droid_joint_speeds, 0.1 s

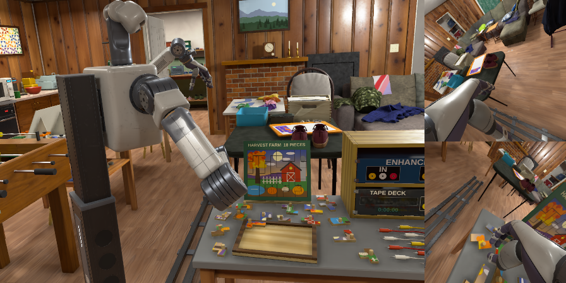R joints 6 51 -49 129 18 -56 28, 355 -134 59, 1 0 -100, 80 60 1, 17, tips 15 31 125, 24 63 126, 6 63 125, -10 40 66, -22 39 59. L joints 76 57 -44 110 66 -98 40, 551 296 447, 0 0 -100, -100 0 0, 96, tips 15 12 123, 21 -106 124, 4 -106 125, -13 -107 122, -28 -104 102. Torso joints 754. Base. Camera -388 -1172 611, 54 80 -25, 82 -57 -6

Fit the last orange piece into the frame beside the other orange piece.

[0.14, -0.13, -0.13, -0.12, 0.07, -0.02, -0.24, 0.82, 0.000, 0.000, 0.000, 0.000, 0.000, 0.000, 0.000, 0.000, 0.000, 0.000, 0.000, 0.000, 0.000, 0.000, 0.000, 0.00, 0.00, 0.00, 0.00, 0.00, 0.00, 0.00, 0.00, 0.000, 0.000, 0.000, 0.000, 0.000, 0.000, 0.000, 0.000, 0.000, 0.000, 0.000, 0.000, 0.000, 0.000, 0.000, 0.000, 0.000, 0.000, 0.00]
